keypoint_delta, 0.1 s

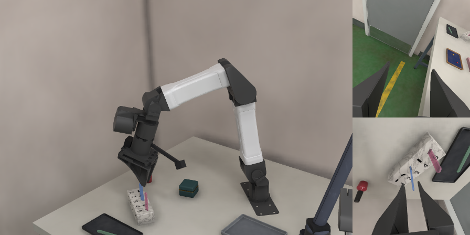R -123 715 1253, -32 94 10, -34 -2 -94, 24. L 95 718 620, -81 34 47, 45 -14 88, 75. Camera 820, -2 38 92, 100 5 0

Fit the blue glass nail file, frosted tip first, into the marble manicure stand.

R505474496492499496495498504
